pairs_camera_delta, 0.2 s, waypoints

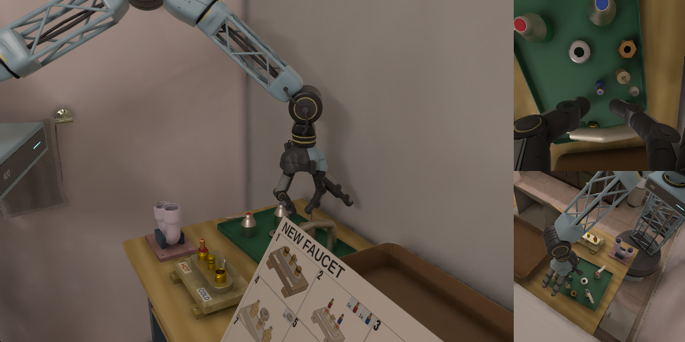R 115 95 1238, -1 92 38, 95 -11 29, 24, tips 0 -24 175, 30 122 159, 0 23 178, -30 124 157. Camera 1453, -1 -93 -36

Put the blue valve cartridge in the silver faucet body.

position x=+1 y=+27 z=+11 rotation rx=-0.8 ry=+0.3 rz=-0.6 grip=+1 thumb thumb_x=+0 thumb_y=-1 thumb_z=+0 index index_x=+0 index_y=+3 index_z=-2 middle middle_x=+0 middle_y=+0 middle_z=+0
